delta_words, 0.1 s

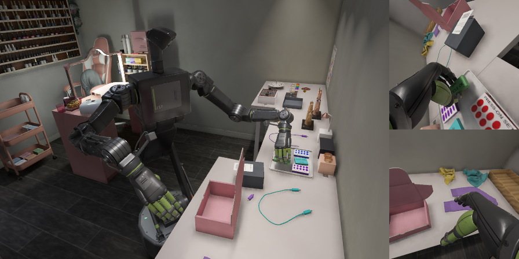R -105 530 560, 35 88 33, 56 9 -83, 96, tips 15 -12 123, 21 106 124, 4 106 125, -13 107 122, -28 104 102. L 417 717 1017, 16 97 -17, 54 6 84, 29, tips 16 -25 124, 20 -69 125, 4 -69 125, -13 -64 122, -28 -66 109. Base. Camera 774, -2 46 89, 100 5 0

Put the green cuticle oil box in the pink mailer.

R right 0t500500500 L up 1 close 15t499488498i500508498m500503499r500502499l500500500 B500500500
